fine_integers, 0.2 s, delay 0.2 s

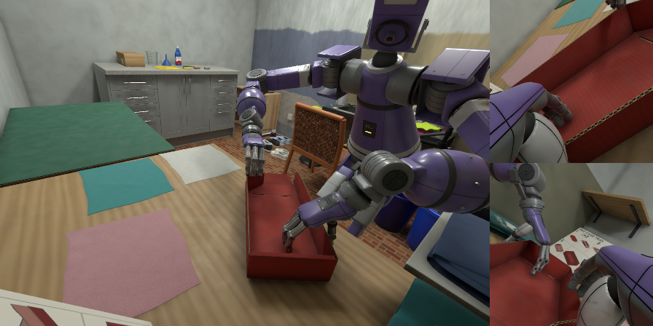R 550 -47 68, 32 48 -82, 47 67 58, 55, tips 13 12 124, 21 82 125, 4 82 125, -12 82 121. L 567 185 19, -2 1 -100, -83 56 3, 84, tips 15 3 124, 21 -97 125, 4 -95 125, -13 -97 122. Base. Camera 936 391 406, -54 -70 -46, -81 58 8
54970,-4652,6791,8446,27085,8631,5521,1316,1162,12443,2137,8200,12518,371,8165,12540,-1233,8244,12145,56699,18476,1878,14670,-27623,-351,8407,1461,296,12441,2063,-9692,12542,382,-9530,12528,-1287,-9704,12160,0,0,0

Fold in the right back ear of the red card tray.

55384,-1338,6722,8458,27094,8651,5545,1707,1173,12442,2136,8205,12516,373,8169,12536,-1228,8195,12139,56593,18550,1216,14590,-27485,-638,8758,1470,219,12442,2066,-9768,12535,396,-10340,12530,-1283,-9654,12156,-2,0,0
